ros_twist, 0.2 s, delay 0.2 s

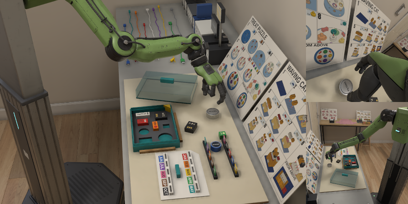R 426 -554 920, 0 0 -100, 2 -100 0, 62, tips 15 8 125, 24 85 126, 6 85 126, -10 40 66. Base. Camera -569 -1453 1789, 51 66 -55, 77 -64 -5

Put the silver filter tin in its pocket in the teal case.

twist: {linear: {x: 0.000, y: 0.000, z: 0.000}, angular: {x: 0.00, y: 0.00, z: 0.00}}
gripper: {position: 0.063}
thumb: {thumb_x: 0.000, thumb_y: 0.000, thumb_z: 0.000}
index: {index_x: 0.000, index_y: 0.000, index_z: 0.000}
middle: {middle_x: 0.000, middle_y: 0.000, middle_z: 0.000}
ring: {ring_x: 0.000, ring_y: 0.000, ring_z: 0.000}
cmd_vel: {linear: {x: 0.000, y: 0.000}, angular: {z: 0.00}}
